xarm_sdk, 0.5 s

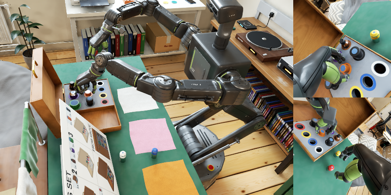R 543 -266 904, 0 1 -100, 94 34 0, 43, tips 15 18 125, 23 76 125, 6 76 125, -10 40 66, -22 39 59. L 636 -97 827, -4 5 -100, -95 31 5, 41, tips 15 -19 124, 24 -75 126, 7 -75 126, -10 -40 65, -22 -39 59. Base. Camera 672 798 1635, -27 -67 -69, -95 30 8
right.set_servo_cartesian([543.4, -266.0, 904.1, -180.0, -0.6, 110.0])
right.set_gripper_position(383)
right.move_thumb(14.9, 17.8, 124.6)
right.move_index(23.4, 76.0, 125.5)
right.move_middle(5.8, 76.1, 125.1)
right.move_ring(-10.0, 40.1, 66.0)
right.move_little(-21.7, 39.3, 59.4)
left.set_servo_cartesian([635.5, -96.8, 827.0, 177.0, 1.8, -107.9])
left.set_gripper_position(366)
left.move_thumb(14.9, -18.7, 124.4)
left.move_index(24.2, -75.1, 125.6)
left.move_middle(6.6, -75.1, 125.5)
left.move_ring(-10.0, -40.4, 64.6)
left.move_little(-21.7, -38.7, 59.3)
base.move(0.0, 0.0, 0.0)

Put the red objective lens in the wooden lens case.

right.set_servo_cartesian([546.1, -266.3, 883.7, -179.9, -0.7, 107.6])
right.set_gripper_position(384)
right.move_thumb(15.1, 17.5, 124.6)
right.move_index(23.4, 75.6, 125.5)
right.move_middle(5.8, 76.2, 125.1)
right.move_ring(-9.8, 40.2, 66.6)
right.move_little(-21.5, 39.4, 59.4)
left.set_servo_cartesian([635.3, -96.0, 866.8, 177.1, 1.8, -107.9])
left.set_gripper_position(384)
left.move_thumb(14.9, -17.7, 124.4)
left.move_index(24.2, -75.9, 125.6)
left.move_middle(6.6, -75.6, 125.7)
left.move_ring(-10.0, -40.5, 65.4)
left.move_little(-21.4, -38.7, 59.5)
base.move(0.1, 0.1, 0.0)
